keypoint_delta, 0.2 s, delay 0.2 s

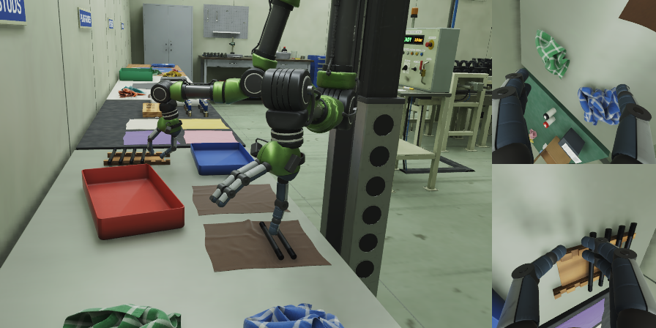R -319 439 1580, -40 92 -4, -90 -40 -18, 23, tips 0 -20 146, 12 19 147, -12 19 146. L 17 313 734, -48 82 -31, 70 57 44, 126, tips 0 75 145, 12 -74 147, -12 -74 147. Base. Camera 1316, 1 29 96, 100 -4 0

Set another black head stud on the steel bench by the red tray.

R434479582519503495524513498t500500500i500500500m500500500 L500500500 B500500500
